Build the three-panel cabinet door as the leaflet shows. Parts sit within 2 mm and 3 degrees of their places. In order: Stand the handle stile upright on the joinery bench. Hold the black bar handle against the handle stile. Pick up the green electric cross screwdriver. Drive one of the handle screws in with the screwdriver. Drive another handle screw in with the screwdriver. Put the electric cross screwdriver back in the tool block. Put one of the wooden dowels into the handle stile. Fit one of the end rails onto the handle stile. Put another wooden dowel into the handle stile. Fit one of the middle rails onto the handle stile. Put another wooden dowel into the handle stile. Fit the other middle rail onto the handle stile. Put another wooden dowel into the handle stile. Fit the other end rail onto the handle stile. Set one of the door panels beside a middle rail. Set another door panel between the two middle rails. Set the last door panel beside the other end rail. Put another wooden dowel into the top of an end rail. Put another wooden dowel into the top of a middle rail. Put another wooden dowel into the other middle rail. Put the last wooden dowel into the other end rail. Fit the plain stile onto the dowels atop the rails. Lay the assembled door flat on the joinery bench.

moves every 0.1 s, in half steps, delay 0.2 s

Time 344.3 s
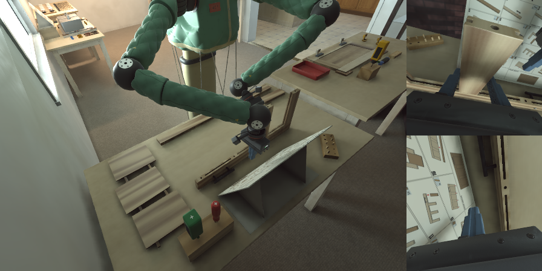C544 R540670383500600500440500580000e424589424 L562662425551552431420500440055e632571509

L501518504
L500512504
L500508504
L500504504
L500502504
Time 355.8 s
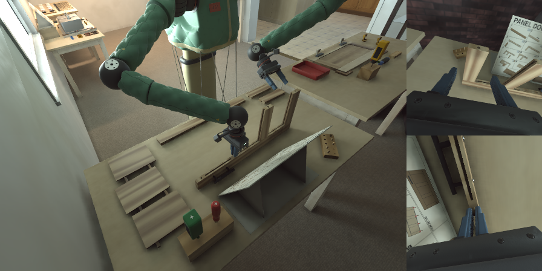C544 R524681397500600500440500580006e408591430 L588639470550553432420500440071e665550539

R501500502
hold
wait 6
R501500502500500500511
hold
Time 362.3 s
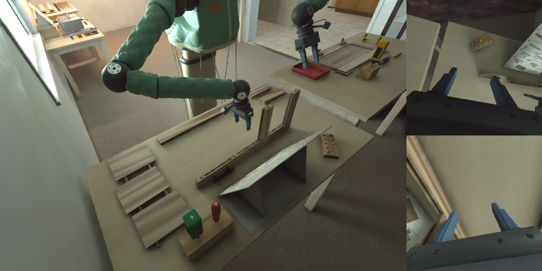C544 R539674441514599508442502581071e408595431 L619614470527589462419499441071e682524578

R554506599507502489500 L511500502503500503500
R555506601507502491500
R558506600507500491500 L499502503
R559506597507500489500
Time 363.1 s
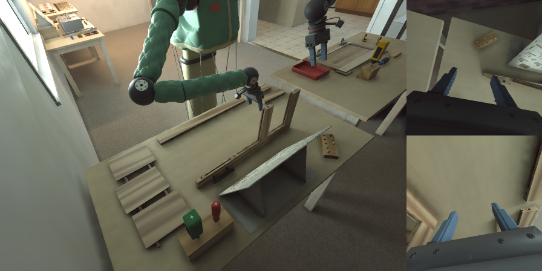C544 R563676482528595517443502582071e428613432 L625612470522592468419499441071e684523584

R566508593507500489500
R566508593507500489500
R569508594507502489500
R568508592509502490500
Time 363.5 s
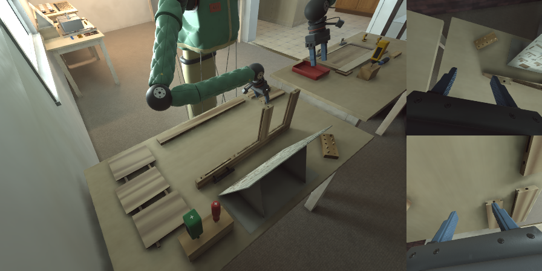C544 R577677501534591522444501583071e443624435 L625612470522592468419499441071e684523584

R568510592509502490500
R567510588507500491500e575546536
R562512588507500489500e570544538
R550510571505500492500
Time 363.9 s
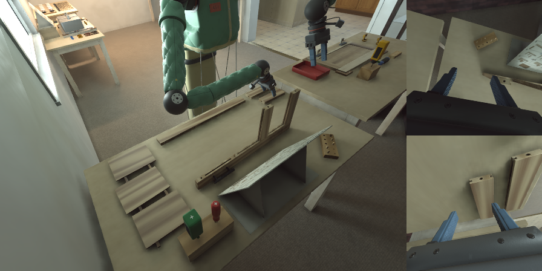C544 R591679520541587527445500583071e458635442 L625612470522592468419499441071e684523584

R531510550504500494500
R517506528
R507504512
hold
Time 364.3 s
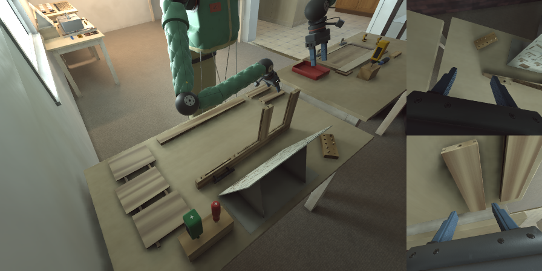C544 R601681533545584530444500583071e470643449 L625612471522592468419499441071e684523584

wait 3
R496500500
R494502500
hold
R496502500
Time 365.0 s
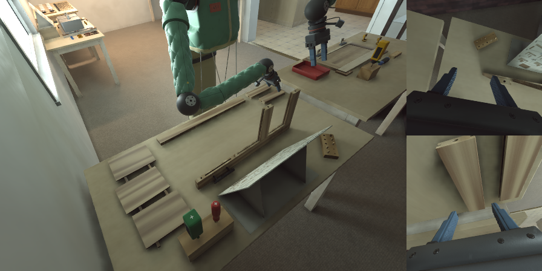C544 R602681534545584530444500583071e471644450 L625612471522592468419499441071e684523584

hold
hold
R498510501
R498520501
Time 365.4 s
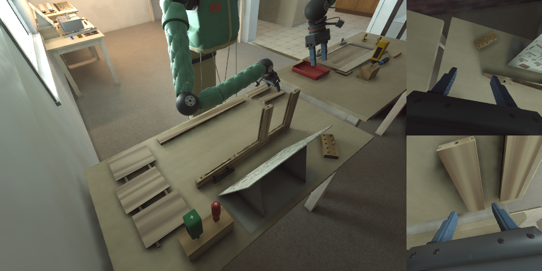C544 R601681534545584530444500583071e471644450 L625612471522592468419499441071e684523584

R499534503
R501544502
R501552502501502497500
R500552500
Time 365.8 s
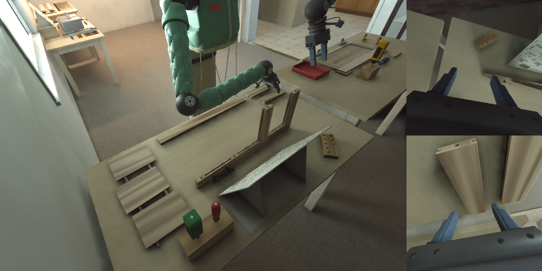C544 R601685534545584530444500583071e470645451 L625612471522592468419499441071e684523584

R498540501
R498526501
R498512501
R498506501
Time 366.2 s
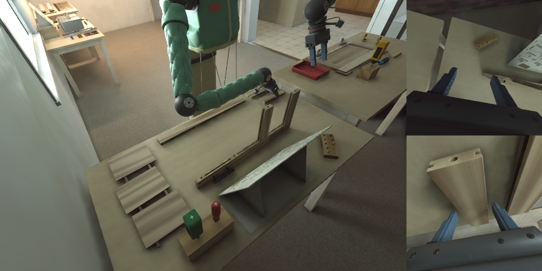C544 R601694534546584530445500584071e468649454 L625612471522592468419499441071e684523584

hold
hold
R500500500500500500460
R500500500500500500460
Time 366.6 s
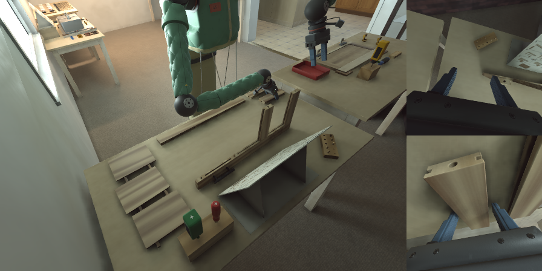C544 R601696534546583530445500584071e467649455 L625612471522592468419499441071e684523584

R498500501500500500460
R498500501500500500490
R498500501500500500490
R498500501498500501490
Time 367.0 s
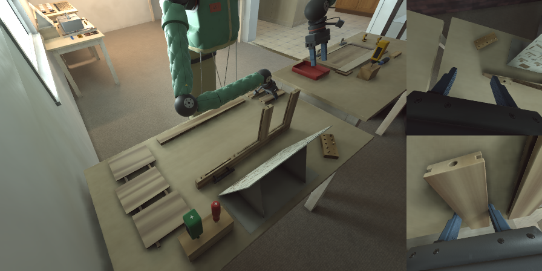C544 R602696534546584530445500584055e468649455 L625612471522592468419499441071e684523584

hold
R498490501500500500500
R498480501
R494462496497498499500
R489450487494496500500
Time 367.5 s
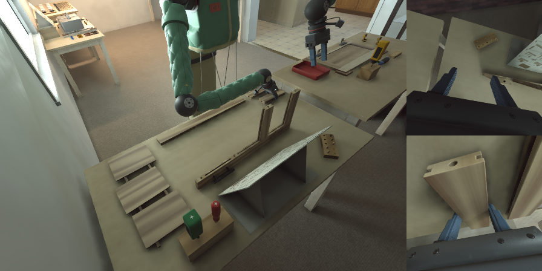C544 R602695534546584530445500584055e468649455 L625612471522592468419499441071e684523584

R477450468487492499500
R465458451478488499500
R452468434471484498500
R446478424468480499500e465434445
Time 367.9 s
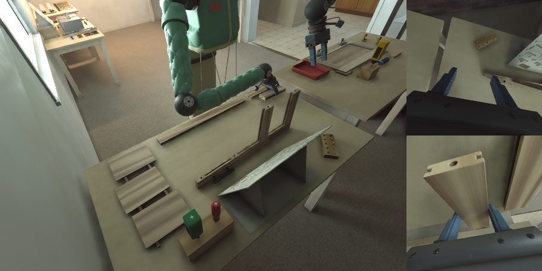C544 R600687531545585527443504582055e468644450 L625612471522592468419499441071e684523584

R442484419466478500500e459430447
R442484417466480500500e454432451
R443486421468480501500
R442486419467478502500
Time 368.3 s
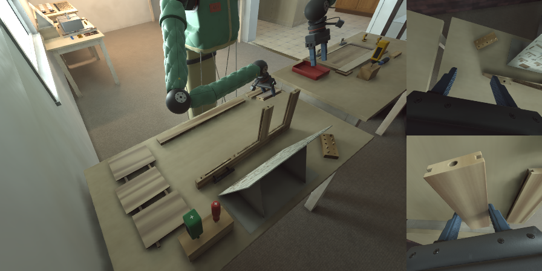C544 R589681515543589514433522571055e460632440 L625612470522592468419499441071e684523584

R444486418467478502500
R444484416467480502500
R444482416467480504500
R444480418467478504500
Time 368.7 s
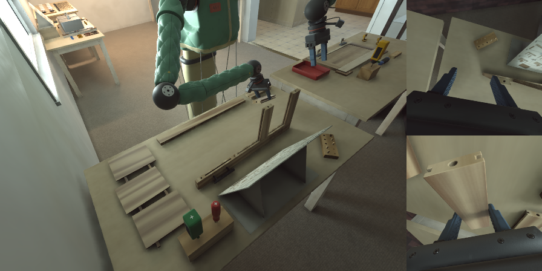C544 R578678499542591499423536553055e450619432 L625612470522592468419499441071e684523584

R445480416467478504500e441432479
R445478416467478504500e440432482
R447476413468478505500
R447476413468478505500
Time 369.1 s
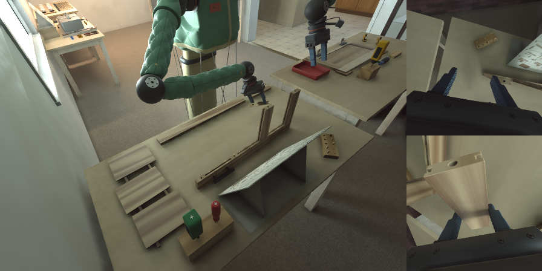C544 R567674481541590484416544531055e437606427 L625612470522592468419499441071e684523584

R448470412468478505500
R449470414466478506500
R451468414467480508500
R450468412467480508500e438444506
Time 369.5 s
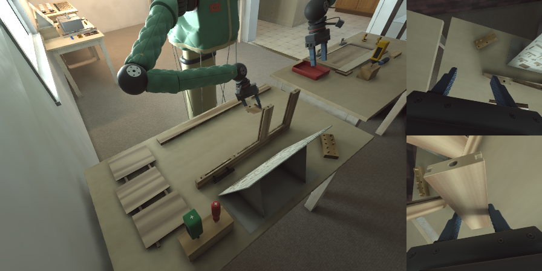C544 R556669463542586471411545506055e423594425 L625612470522592468419499441071e684523584

R453466413469480507500e437444508
R454464410469480507500e437448513
R454464410467480508500e438454517
R456464410467480508500
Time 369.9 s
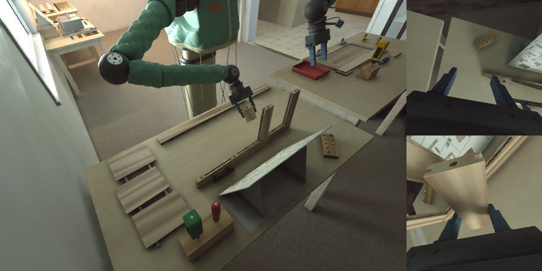C544 R546662444543580458410539483055e409582427 L625612470522592468419499441071e684523584

R457462407466480511500
R460462408467480510500
R461466406467480510500
R462474408467482508500
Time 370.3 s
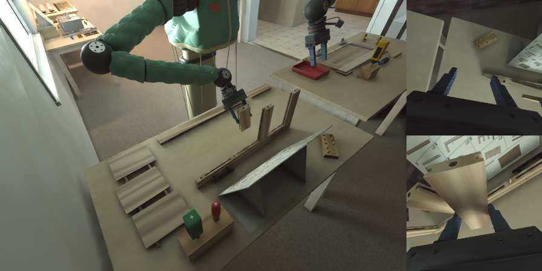C544 R537654425545572446412527462055e396573431 L624612470522592468419499441071e684523584

R462490409467484510500
R467506416469486509500e481492511
R477522438477488506500
R485532461484492504500
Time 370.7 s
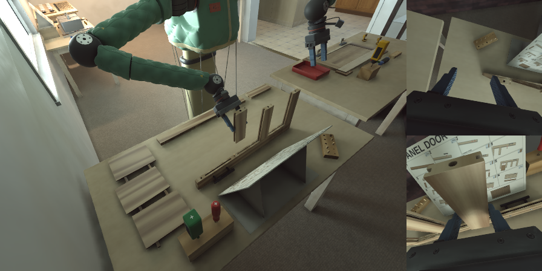C544 R529649405548561437417510446055e386568436 L624612470522592468419499441071e684523584

R492532484
R497522499
R500510504
hold
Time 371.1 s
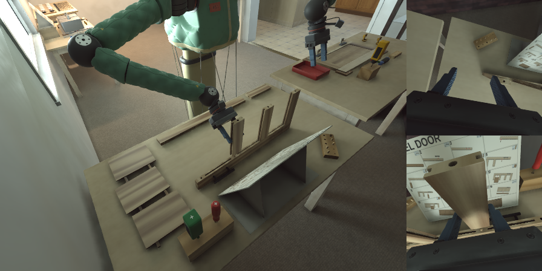C544 R525655395550555433420500440055e385569437 L624612470522592468419499441071e684522584

hold
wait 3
R503498503
R504498505
hold
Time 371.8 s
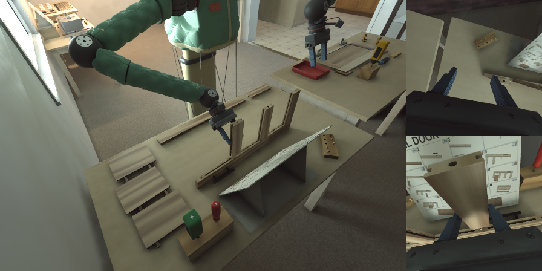C544 R525656396550555433420500440055e385570437 L624612470522592468419499441071e684522584

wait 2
R498500505
R496500508
R493504511497498499500
R493506509
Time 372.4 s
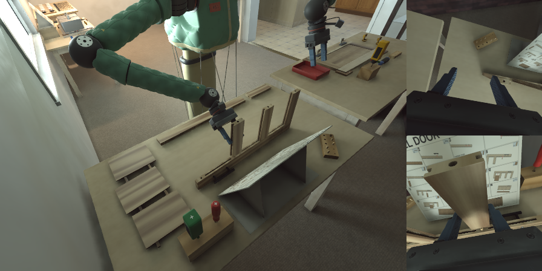C544 R525656396550555433420500440055e385570437 L624612470522592468419499441071e684522584

R495510508
R498510505
R500512504
R501512502
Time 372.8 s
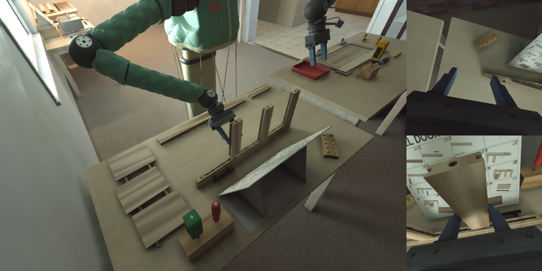C544 R524657397551554433420500440055e384571437 L624612470522592468419499441071e684522584

R501512502
R500510504
hold
hold
